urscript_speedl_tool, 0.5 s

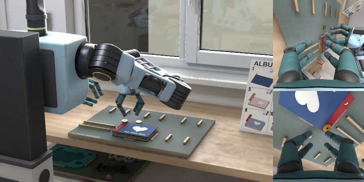R -32 634 1731, -1 100 5, -98 0 -17, 33, tips 19 -25 131, 19 24 131, -19 24 131, -19 -24 131. L -176 597 1789, 73 62 -29, 55 -78 -28, 31, tips 19 23 131, 19 -24 131, -19 -24 131, -19 24 131. Base. Camera 1513, 0 30 95, 100 1 0

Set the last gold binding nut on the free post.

speedl(in_tool([-0.022, -0.034, 0.008, -0.09, -0.04, -1.41]), a=5) # right
rq_move(180) # right
set_thumb([0.000, 0.000, 0.000]) # right
set_index([0.000, 0.000, 0.000]) # right
set_middle([0.000, 0.000, 0.000]) # right
set_ring([0.000, 0.000, 0.000]) # right
speedl(in_tool([0.000, 0.000, 0.000, 0.00, 0.00, 0.00]), a=5) # left
rq_move(184) # left
set_thumb([0.000, 0.000, 0.000]) # left
set_index([0.000, 0.000, 0.000]) # left
set_middle([0.000, 0.000, 0.000]) # left
set_ring([0.000, 0.000, 0.000]) # left
set_base([0.000, 0.000, 0.000])
